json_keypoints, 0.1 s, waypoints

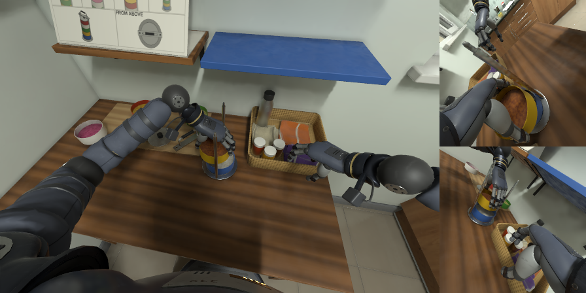R 427 -196 148, 18 17 -97, 72 65 24, 59, tips 15 10 125, 24 84 126, 7 84 126, -10 40 66, -21 39 60. L 484 81 112, 7 1 -100, 6 100 2, 96, tips 16 12 122, 21 -106 122, 4 -107 126, -12 -105 123, -28 -102 104. Base. Head 8 52. Camera 125 10 596, 61 9 -79, 14 -99 0
{"right": {"points": [405.9, -215.7, 264.0, 398.5, -221.6, 138.0, 455.5, -170.1, 157.1], "thumb": [14.7, 9.7, 124.9], "index": [23.9, 83.7, 125.8], "middle": [6.7, 83.9, 125.6], "ring": [-9.7, 40.4, 66.4], "little": [-20.9, 39.1, 59.6]}, "left": {"points": [476.1, 79.3, 231.9, 487.8, 138.9, 113.3, 481.1, 23.1, 111.2], "thumb": [16.1, 11.6, 122.4], "index": [21.3, -105.9, 122.3], "middle": [3.7, -106.8, 125.7], "ring": [-12.4, -105.4, 122.6], "little": [-28.1, -102.1, 103.5]}, "base": [0.0, 0.0, 0.000], "head": [0.140, 0.908]}

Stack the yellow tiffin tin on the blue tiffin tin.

{"right": {"points": [406.1, -215.4, 264.0, 398.5, -221.1, 138.0, 455.7, -169.9, 157.1], "thumb": [14.8, 9.7, 124.9], "index": [23.9, 83.8, 125.7], "middle": [6.6, 83.8, 125.6], "ring": [-9.8, 40.2, 66.6], "little": [-21.1, 40.0, 57.8]}, "left": {"points": [474.2, 60.3, 225.6, 485.9, 115.8, 106.9, 479.7, 7.8, 105.0], "thumb": [9.8, -2.3, 123.4], "index": [20.1, -97.7, 124.4], "middle": [4.3, -86.5, 126.6], "ring": [-10.1, -97.7, 124.4], "little": [-28.1, -102.3, 103.9]}, "head": [0.142, 0.908]}
